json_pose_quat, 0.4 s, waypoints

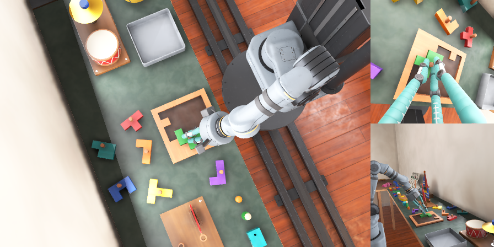R 482 149 48, 48 -19 -85, 78 -34 52, 16. Camera 555 321 1338, -6 -17 -98, -92 40 -1
{"arm": {"position": [0.482, 0.149, 0.048], "rotation": [0.222, 0.804, 0.529, 0.155], "gripper": 0.016}}

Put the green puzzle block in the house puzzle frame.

{"arm": {"position": [0.481, 0.149, 0.047], "rotation": [0.221, 0.805, 0.528, 0.154], "gripper": 0.031}}
